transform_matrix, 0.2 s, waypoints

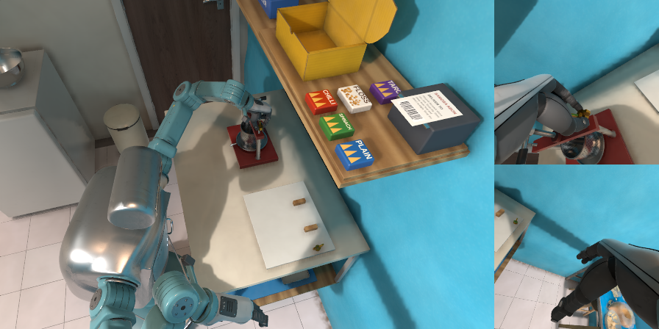R 470 -276 346, 0 0 -100, 100 0 0, 96, tips 15 -12 123, 21 106 124, 4 106 125. L 500 427 252, 1 -1 -100, -83 -56 0, 7, tips 15 -30 124, 16 -59 126, 6 -45 63. Base. Camera 503 -443 1144, -4 61 -80, 100 7 1
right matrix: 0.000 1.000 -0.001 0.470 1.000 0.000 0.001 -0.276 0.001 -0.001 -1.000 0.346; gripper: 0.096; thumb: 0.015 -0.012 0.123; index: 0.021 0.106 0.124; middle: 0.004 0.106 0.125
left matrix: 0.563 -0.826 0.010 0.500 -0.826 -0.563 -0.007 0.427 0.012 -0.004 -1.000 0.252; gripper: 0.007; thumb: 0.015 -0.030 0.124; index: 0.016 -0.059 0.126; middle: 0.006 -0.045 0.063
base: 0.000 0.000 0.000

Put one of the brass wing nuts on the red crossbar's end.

right matrix: 0.000 1.000 0.000 0.470 1.000 0.000 0.000 -0.276 0.000 0.000 -1.000 0.346
left matrix: 0.673 -0.740 0.001 0.492 -0.740 -0.673 0.002 0.446 -0.001 -0.002 -1.000 0.251; gripper: 0.000; thumb: 0.017 -0.044 0.120; index: 0.018 -0.046 0.121
